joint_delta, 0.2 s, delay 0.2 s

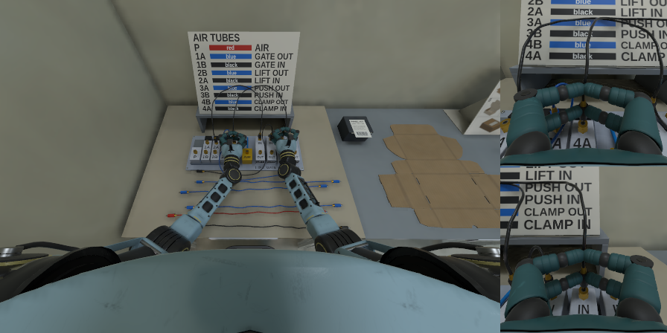R joints 9 -2 -14 65 42 21 49, 639 -150 111, 100 0 0, 0 -100 0, 0, tips 19 -6 108, 19 6 108, -19 9 109, -19 -9 109. L joints 10 -3 -29 64 65 32 32, 615 74 111, 100 0 0, 0 -100 0, 0, tips 19 6 108, 19 -6 108, -19 -9 110, -19 9 110. Torso joints 818. Base. Head 0 60. Camera 119 0 681, 50 0 -87, 0 -100 0

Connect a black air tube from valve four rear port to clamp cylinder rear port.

R516509483460497525525500t500510492i500486487m500483484r500517484 L517502486460489518533500t500490491i500514487m500518483r500482484 B500500500 E499500
